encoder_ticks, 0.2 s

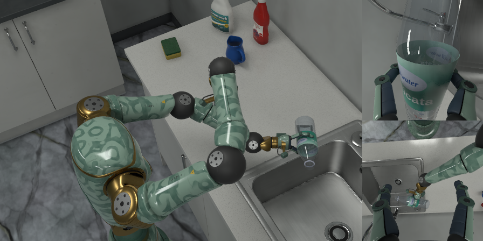R joints 128 24 -96 93 123 -97 -21, 357 -32 332, 0 0 -100, 0 100 0, 83, tips 0 -50 96, 0 49 97. L joints 79 -1 -112 50 138 34 -30, 604 -109 130, 87 -49 0, -8 -15 -99, 47, tips 0 34 96, 0 -24 97. Torso joints 456. Camera -1 -778 1330, 19 61 -77, 90 -42 -11
3504,2322,961,3105,3442,939,1813,83,0,-50,96,0,49,97,2943,2041,777,2618,3616,2437,1705,47,0,34,96,0,-24,97,456

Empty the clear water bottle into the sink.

3502,2322,960,3106,3441,941,1813,83,0,-49,96,0,49,97,2965,2027,722,2616,3649,2453,1624,32,0,15,94,0,5,86,457
